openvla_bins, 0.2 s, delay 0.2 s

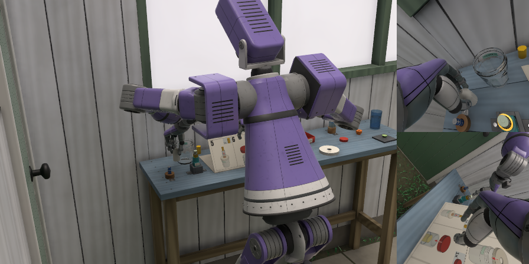R 198 16 1928, -12 70 70, -93 16 -32, 18, tips 15 23 124, 15 70 125, 6 43 74, -10 40 66. L -95 81 1947, 3 94 35, 70 23 -67, 23, tips 16 -28 124, 24 -65 125, 7 -65 125, -11 -43 55. Base. Camera 863, -3 -93 -36

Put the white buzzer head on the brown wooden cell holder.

128 128 128 128 128 128 48 128 128 128 128 128 128 128 128 128 128 128 128 128 138 132 128 133 130 21 128 128 128 128 128 128 128 128 128 128 128 128 128 128 128
